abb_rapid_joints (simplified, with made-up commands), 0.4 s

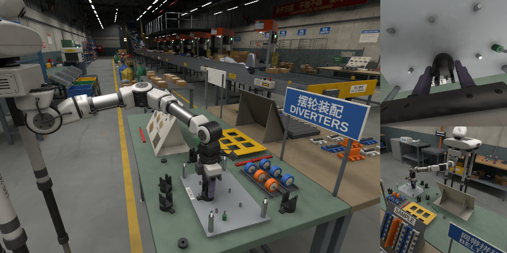R joints -14 98 104 83 80 77 -66, 767 -257 47, 0 0 -100, -1 -100 0, 47. Torso joints 681. Base. Camera 514 -833 534, 29 89 -36, 95 -31 -1
MoveAbsJ [-14.1,97.9,103.8,82.9,80.3,77.3,-66.1], v10, fine, tool0;
g_MoveTo 46.7;
Set_torso [681.3];
Set_base [0.0,0.0,0.0];

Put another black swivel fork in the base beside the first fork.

MoveAbsJ [-15.5,100.8,101.4,84.6,78.1,79.7,-64.3], v100, fine, tool0;
Set_base [-0.2,0.2,0.0];
